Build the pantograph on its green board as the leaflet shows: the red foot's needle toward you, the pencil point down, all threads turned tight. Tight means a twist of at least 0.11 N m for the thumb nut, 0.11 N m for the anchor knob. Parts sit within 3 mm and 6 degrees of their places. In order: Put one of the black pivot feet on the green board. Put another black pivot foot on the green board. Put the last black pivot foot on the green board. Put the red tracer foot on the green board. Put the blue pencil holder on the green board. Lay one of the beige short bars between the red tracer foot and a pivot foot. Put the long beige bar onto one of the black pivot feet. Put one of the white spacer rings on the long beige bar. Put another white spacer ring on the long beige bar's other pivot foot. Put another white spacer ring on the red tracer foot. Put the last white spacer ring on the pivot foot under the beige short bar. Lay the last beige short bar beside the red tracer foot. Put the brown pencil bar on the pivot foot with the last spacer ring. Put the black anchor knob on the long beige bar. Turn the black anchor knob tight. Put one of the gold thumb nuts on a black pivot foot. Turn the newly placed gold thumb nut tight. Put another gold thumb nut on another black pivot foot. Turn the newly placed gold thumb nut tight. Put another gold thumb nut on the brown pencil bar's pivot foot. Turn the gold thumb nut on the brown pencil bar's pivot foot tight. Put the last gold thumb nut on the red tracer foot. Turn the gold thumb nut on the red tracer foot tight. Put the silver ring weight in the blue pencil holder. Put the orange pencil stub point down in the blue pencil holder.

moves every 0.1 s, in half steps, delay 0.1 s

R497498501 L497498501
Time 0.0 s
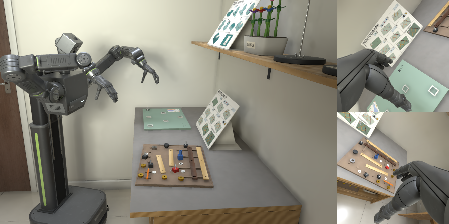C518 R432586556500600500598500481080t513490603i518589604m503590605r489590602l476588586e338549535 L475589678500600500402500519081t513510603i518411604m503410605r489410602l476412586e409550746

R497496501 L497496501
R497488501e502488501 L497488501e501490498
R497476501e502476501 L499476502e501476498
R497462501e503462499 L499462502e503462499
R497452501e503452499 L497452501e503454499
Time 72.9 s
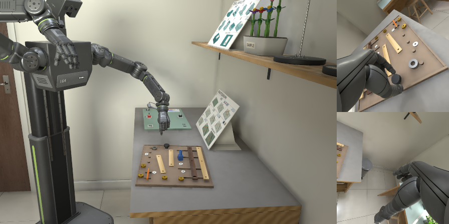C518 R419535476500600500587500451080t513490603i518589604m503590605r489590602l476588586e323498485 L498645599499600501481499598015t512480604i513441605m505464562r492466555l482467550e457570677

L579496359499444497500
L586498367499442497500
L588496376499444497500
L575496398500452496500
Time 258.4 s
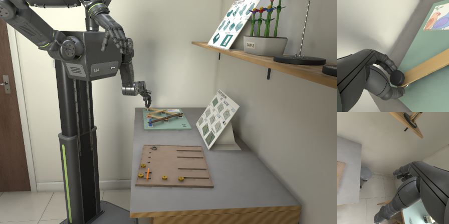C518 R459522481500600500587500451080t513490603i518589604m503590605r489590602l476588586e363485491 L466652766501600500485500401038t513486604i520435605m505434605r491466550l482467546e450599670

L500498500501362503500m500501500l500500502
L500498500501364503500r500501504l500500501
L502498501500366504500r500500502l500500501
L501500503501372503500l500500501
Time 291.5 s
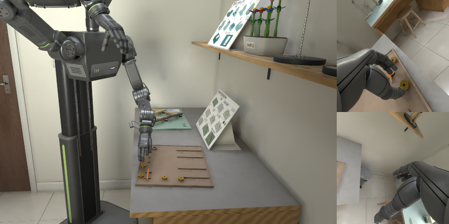C518 R459522481500600500587500451080t513490603i518589604m503590605r489590602l476588586e363485491 L477652537500600500501500600038t513486605i520435606m505435605r492466555l482467550e466600633

hold
L500498504
hold
hold
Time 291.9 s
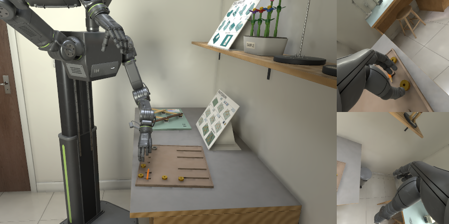C518 R459522481500600500587500451080t513490603i518589604m503590605r489590602l476588586e363485491 L477652537500600500501500600038t513486605i520435606m505435605r492466555l482467550e466600633

hold
L505516503t500498500i500502500m500502500
L510532503499498502500t500494499i500504499
L509542505t500498500i500502500
L504540505
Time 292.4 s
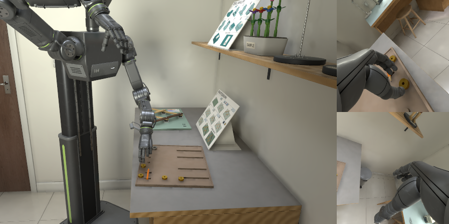C518 R459522481500600500587500451080t513490603i518589604m503590605r489590602l476588586e363485491 L478654537500600500500500600035t513484604i520437605m505437605r492466555l482467550e466600633

L501534503i500499500
L499526502
L499514502
hold
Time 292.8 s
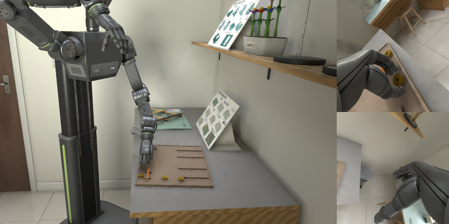C518 R459522481500600500587500451080t513490603i518589604m503590605r489590602l476588586e363485491 L478661538500600500500500600034t513484605i520438605m505437605r492466555l482467550e465600632

hold
hold
Lt500495500i500505500m500504500
hold
Lt500495500i500505500m500504500
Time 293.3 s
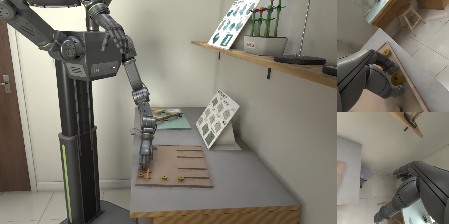C518 R459522481500600500587500451080t513490603i518589604m503590605r489590602l476588586e363485491 L478662538500600500500500600030t513482605i520440605m505439605r492466555l482467550e465600632

Lt500495500i500505500m500504500
Lt500496500i500505500m500504500
Lt500496500i500505500m500504500
Lt500501500i499500500m500504500
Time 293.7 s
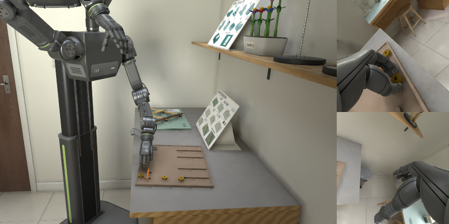C518 R459522481500600500587500451080t513490603i518589604m503590605r489590602l476588586e363485491 L478662538500600500500500600020t513477605i520445606m505444605r492466555l482467550e465600632

Lt500499500i500501500m501500500
Lt500492498i499504499m500502499
Lt501486496i499507498m500503498r500500498l500500498
Li499506498m500504498l501500498
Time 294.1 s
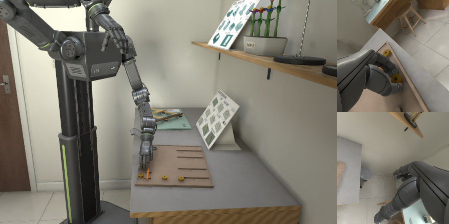C518 R459522481500600500587500451080t513490603i518589604m503590605r489590602l476588586e363485491 L478662538500600500500500600018t513476604i520446605m505445605r492466555l482467550e465600632

Li499506498m500505498r500500498
L499490502t501489497i499507498r500500498l501499498
L499476502r500500498
L500458504m500506498r500500498l500500498
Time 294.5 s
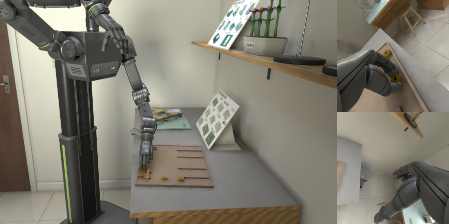C518 R459522481500600500587500451080t513490603i518589604m503590605r489590602l476588586e363485491 L478660537500600500500500600017t513476604i520446605m505445605r492466552l483467547e465600632

L500444504t501488497r500500498l500500498
L500448504r499500498
L499468502r499500498l500500498
Lt502486496i499507498m499506498r500500498
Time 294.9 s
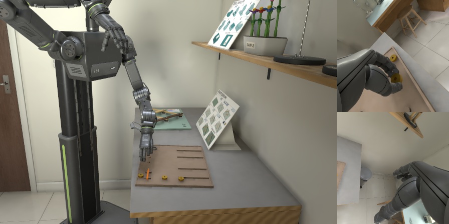C518 R459522481500600500587500451080t513490603i518589604m503590605r489590602l476588586e363485491 L478652538500600500500500600017t513476604i520446605m506445605r492466550l482467545e466600634

Lt502485496i499508498m499507498r500499498l500499498
hold
hold
L519490527500492500500r500499499l500499499
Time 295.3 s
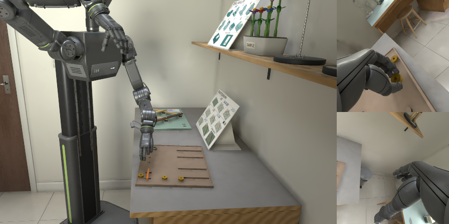C518 R459522481500600500587500451080t513490603i518589604m503590605r489590602l476588586e363485491 L478652538500600500500500600017t513475605i520446606m505445605r492465548l482466543e467600634

L543482556500482500500
L571482591500470500500
L590488614500462500500
L598492628500458500500
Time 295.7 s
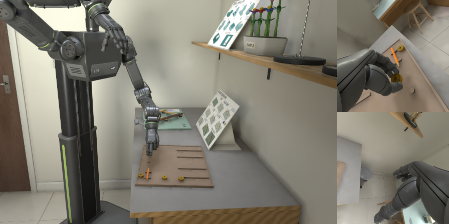C518 R459522481500600500587500451080t513490603i518589604m503590605r489590602l476588586e363485491 L487649548500600500487500599017t513475605i520446606m505445605r492464547l482465542e467600641

L600492634500456500500
L595494638500454500500
L591494640500452500500
L586494644501452498500
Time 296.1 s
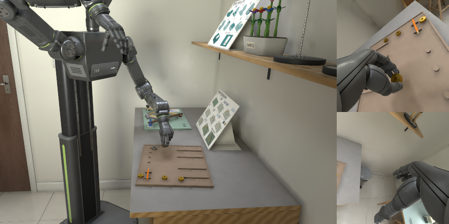C518 R459522481500600500587500451080t513490603i518589604m503590605r489590602l476588586e363485491 L506648575499600499457500590017t513475605i520446606m505445605r492464547l482465542e467596665

L580494648501452498500
L575494652503450499500
L569494653500450500500
L563494656500448500500
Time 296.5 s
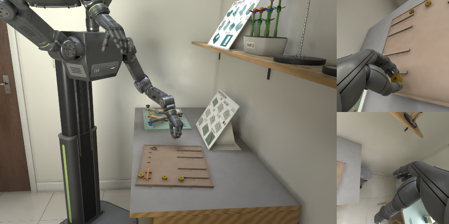C518 R459522481500600500587500451080t513490603i518589604m503590605r489590602l476588586e363485491 L520647602499600499432500573017t513475605i520446606m505445605r492464547l482465542e463590681

L556494659500448500500
L551494661503450499500
L545494662503450499500
L538496662503450499500
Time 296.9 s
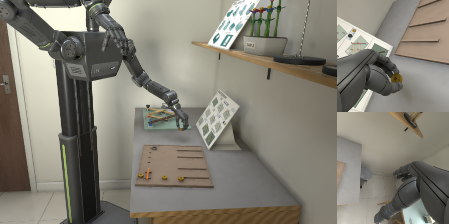C518 R459522481500600500587500451080t513490603i518589604m503590605r489590602l476588586e363485491 L529646630500600499413500549017t513475605i520446606m505445605r492464547l482465542e457583693

L532496666500450500500
L525496669500452500500
L520494670500452500500
L513496670503454499500
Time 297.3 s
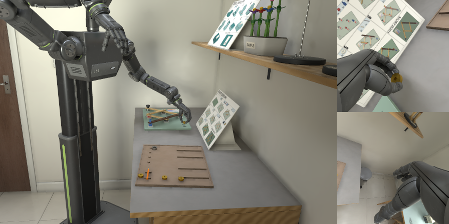C518 R459522481500600500587500451080t513490603i518589604m503590605r489590602l476588586e363485491 L534645656500600498403500525017t513475605i520446606m505445605r492464547l482465542e452577699

L506496669503454499500
L499496669503456499500
L492496670502456501500
L485496670502458501500
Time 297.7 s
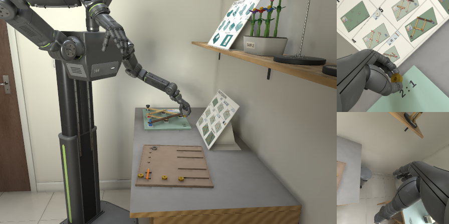C518 R459522482500600500587500451080t513490603i518589604m503590605r489590602l476588586e363485491 L535644685500600498400500498017t513475605i520446606m505445605r492464547l482465542e446572704

L480494670502460501500
L476494670502462501500
L476500662503464499500
L479520629503470499500
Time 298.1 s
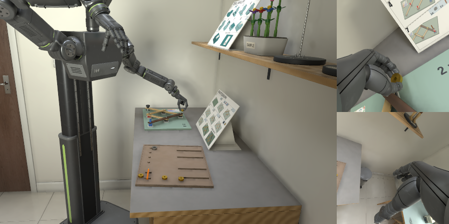C518 R459522482500600500587500451080t513490603i518589604m503590605r489590602l476588586e363485491 L531643718500600498404500472017t513475605i520446606m505445605r492464547l482465542e442565709

L485540589503478499500
L489536547
L493522519
hold
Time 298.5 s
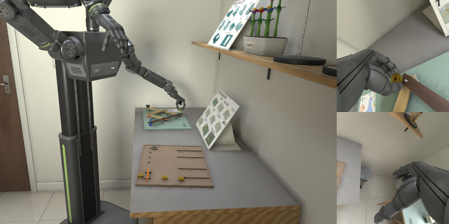C518 R459522482500600500587500451080t513490603i518589604m503590605r489590602l476588586e363485491 L530648730501600499407500463017t513475605i520446606m505445605r492464547l482465542e445566708

L497502501500500500500
hold
L497498501
hold
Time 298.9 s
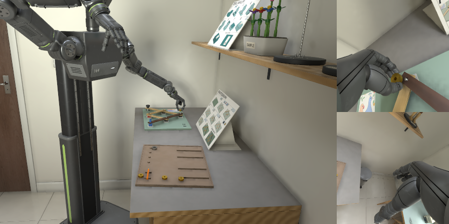C518 R459522482500600500587500451080t513490603i518589604m503590605r489590602l476588586e363485491 L530648730501600499407500463017t513475605i520446606m505445605r492464547l482465542e445566708

hold
Le484536479
Le475572455
L498498499e475596432
Le491598418
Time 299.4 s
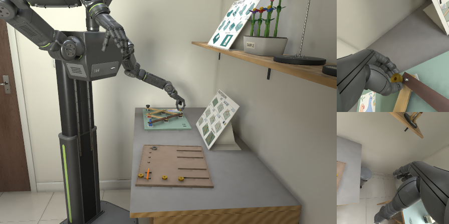C518 R459522482500600500587500451080t513490603i518589604m503590605r489590602l476588586e363485491 L530648730501600499407500463017t513475605i520446606m505445605r492464547l482465542e442576702

Le507594406
Le524586400
Le541574399
Le556560398
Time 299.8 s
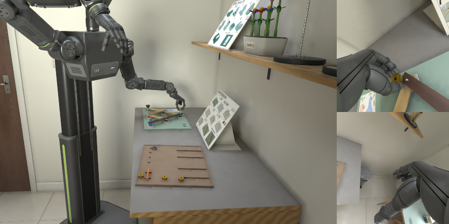C518 R459522482500600500587500451080t513490603i518589604m503590605r489590602l476588586e363485491 L530648730501600499407500463017t513475605i520446606m505445605r492464547l482465542e443588689

Le571544400
Le569528415
L498500499
L497500501
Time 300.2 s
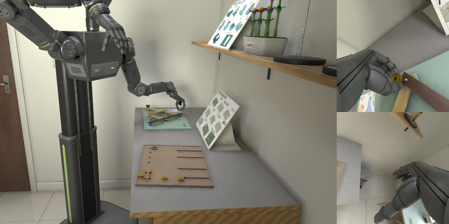C518 R459522481500600500587500451080t513490603i518589604m503590605r489590602l476588586e363485491 L530648730501600498407500463017t513475605i520446606m505445605r492464547l482465542e455597672

hold
hold
hold
L502500492
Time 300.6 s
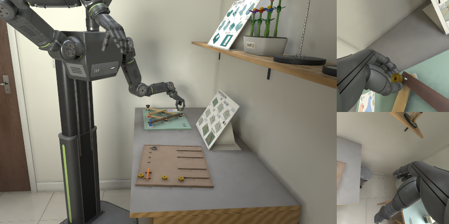C518 R459522482500600500587500451080t513490603i518589604m503590605r489590602l476588586e363485491 L529648730501600499407500463017t513475605i520446606m505445605r492464547l482465542e457598670

L506504482501500498500
L505510484
L501514491
L499510497499500497500
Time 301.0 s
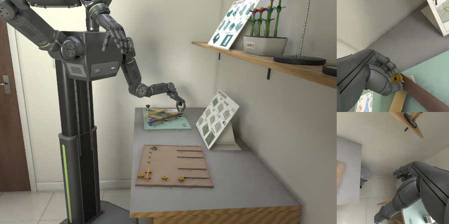C518 R459522481500600500587500451080t513490603i518589604m503590605r489590602l476588586e363485491 L530650728501600499407501463017t513475605i520446606m505445605r492464547l482465542e457598668

hold
hold
L497500501
hold
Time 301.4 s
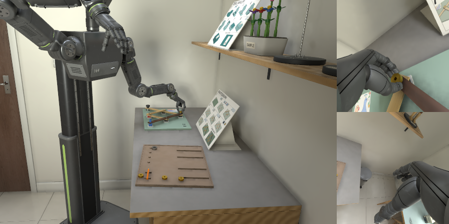C518 R459522482500600500587500451080t513490603i518589604m503590605r489590602l476588586e363485491 L530651727502600499407502463017t513475605i520447606m505445605r492464547l482465542e457598668

hold
Lt500486496i498509497m500507497r500499500
hold
hold
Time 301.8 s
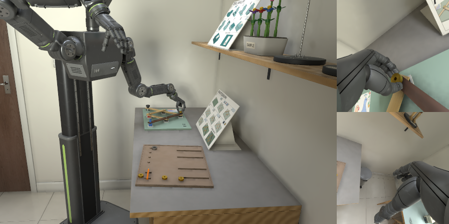C518 R459522481500600500587500451080t513490603i518589604m503590605r489590602l476588586e363485491 L530651727502600499407502463017t513476605i520447605m505446605r492464547l482465542e457598668

hold
L497498501500520500500
L497498501500540500500
L496498502500560500500e501476554
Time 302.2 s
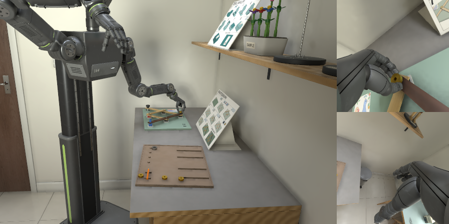C518 R459522481500600500587500451080t513490603i518589604m503590605r489590602l476588586e363485491 L530651727502600499405501469017t513476605i519447605m505446605r492464547l482465542e456598669

L496498502500572500500
L498498503501578498500
L498498503500580500500
L498498503498576499500
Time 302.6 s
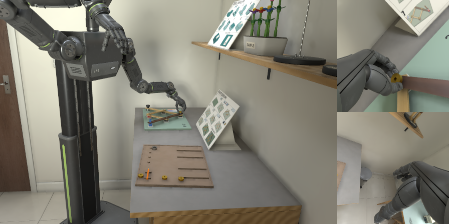C518 R459522482500600500587500451080t513490603i518589604m503590605r489590602l476588586e363485491 L530651727501600499402501518017t513476605i519447605m505446605r492464547l482465542e459591682

L499498502498566499500
L499498502500544500500
L497498501500522500500
hold
